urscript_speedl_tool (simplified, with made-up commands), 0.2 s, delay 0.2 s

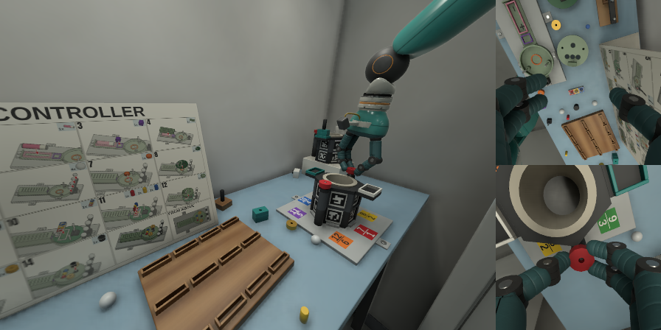R 282 158 411, -5 100 5, -28 -6 96, 14, tips 0 -15 145, 12 16 146, -12 16 146. L -380 -3 46, 0 100 0, -28 0 96, 62, tips 0 40 145, 12 -39 146, -12 -39 146. Base. Head -46 20. Camera 289, 0 34 94, 100 0 0

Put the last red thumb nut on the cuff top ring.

right: speedl(in_tool([0.009, 0.003, 0.001, -0.03, -0.12, 2.17]), a=5)
right: rq_move(255)
right: set_thumb([0.000, 0.000, 0.000])
right: set_index([0.000, 0.000, 0.000])
right: set_middle([0.000, 0.000, 0.000])
left: speedl(in_tool([0.000, 0.000, 0.000, 0.00, 0.00, 0.00]), a=5)
left: rq_move(128)
left: set_thumb([0.000, 0.000, 0.000])
left: set_index([0.000, 0.000, 0.000])
left: set_middle([0.000, 0.000, 0.000])
set_base([0.000, 0.000, 0.00])
set_head([0.00, 0.00])
